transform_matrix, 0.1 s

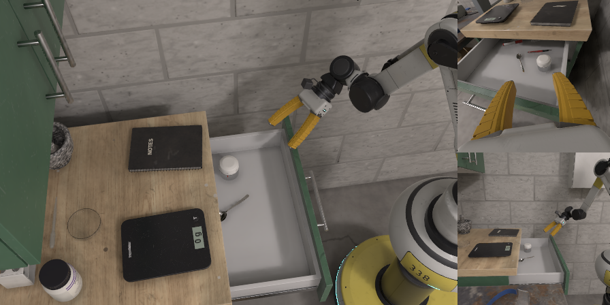R 80 -538 906, 75 -30 -60, -37 -93 0, 81. Camera 809 -129 2055, -43 -36 -83, -61 79 -3
matrix: 0.555 -0.369 0.745 0.080 -0.218 -0.929 -0.297 -0.538 0.802 0.002 -0.597 0.906; gripper: 0.081

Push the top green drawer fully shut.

matrix: 0.561 -0.312 0.767 0.036 -0.187 -0.950 -0.249 -0.503 0.806 -0.003 -0.591 0.906; gripper: 0.080
